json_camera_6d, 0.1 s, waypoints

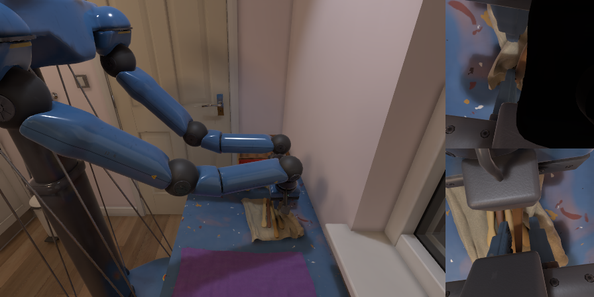R 212 204 855, 7 65 75, 100 -5 -4, 26. L 218 192 929, 4 93 38, -100 2 7, 13. Base. Camera 1504, -5 -87 -48
{"right": {"position": [0.212, 0.204, 0.855], "rotation": [-0.015, -0.754, 0.656, 0.998, -0.054, -0.039], "gripper": 0.026}, "left": {"position": [0.218, 0.192, 0.929], "rotation": [-0.057, 0.378, -0.924, -0.998, 0.017, 0.068], "gripper": 0.013}, "base": [0.000, 0.000, 0.000]}

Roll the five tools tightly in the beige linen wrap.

{"right": {"position": [0.212, 0.204, 0.855], "rotation": [-0.017, -0.749, 0.663, 0.998, -0.057, -0.038], "gripper": 0.022}, "left": {"position": [0.218, 0.193, 0.928], "rotation": [-0.056, 0.390, -0.919, -0.997, 0.023, 0.071], "gripper": 0.012}, "base": [0.000, 0.000, -0.001]}
